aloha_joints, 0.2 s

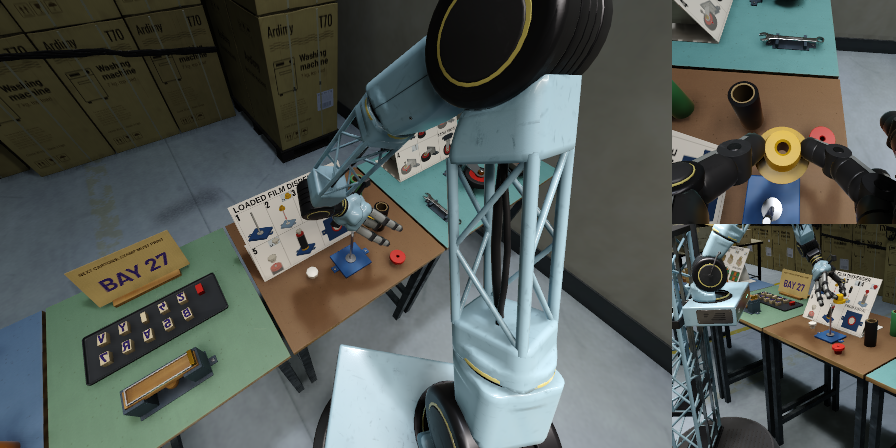R joints -17 30 28 126 -77 61 -122, 587 197 1041, 50 -50 -71, -71 -70 0, 29, tips 0 -28 175, 30 95 177, 0 24 177, -30 95 176. Torso joints 565. Camera 15 216 1710, 61 10 -79, 16 -99 0
[-0.302, 0.527, 0.483, 2.198, -1.339, 1.068, -2.121, 0.19, 0.000, -0.028, 0.175, 0.030, 0.095, 0.177, 0.000, 0.024, 0.177, -0.030, 0.095, 0.176, 0.565]

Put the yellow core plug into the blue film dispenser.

[-0.328, 0.535, 0.494, 2.190, -1.320, 1.088, -2.108, 0.10, 0.000, -0.015, 0.172, 0.030, 0.094, 0.177, 0.000, 0.005, 0.170, -0.030, 0.095, 0.176, 0.565]
